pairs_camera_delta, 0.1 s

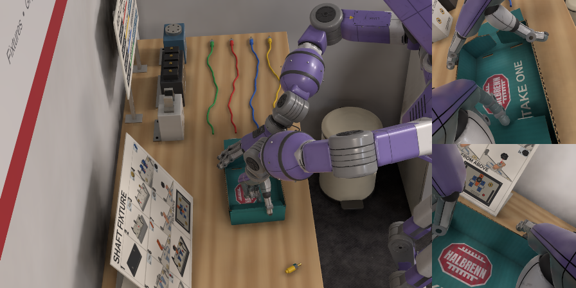R 110 71 2043, 4 80 60, -100 6 -1, 96, tips 16 -37 105, 27 143 97, 4 146 109, -17 145 97. L 123 161 1923, 21 88 42, 41 32 -86, 40, tips 15 -5 123, 23 -80 125, 5 -40 64, -10 -38 59. Base. Camera 1498, -6 -73 -68

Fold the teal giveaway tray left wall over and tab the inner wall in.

R: position x=-1 y=+10 z=+13 rotation rx=+0.4 ry=-1.6 rz=+1.9 thumb thumb_x=-2 thumb_y=+1 thumb_z=+0 index index_x=+0 index_y=+0 index_z=+0 middle middle_x=+0 middle_y=-4 middle_z=+3 ring ring_x=+0 ring_y=+0 ring_z=+0 | L: position x=-2 y=+8 z=-3 rotation rx=-0.6 ry=-0.1 rz=-0.6 grip=-1 thumb thumb_x=+0 thumb_y=+1 thumb_z=+0 index index_x=+0 index_y=+2 index_z=+0 middle middle_x=+0 middle_y=+0 middle_z=+0 ring ring_x=+0 ring_y=+0 ring_z=+0
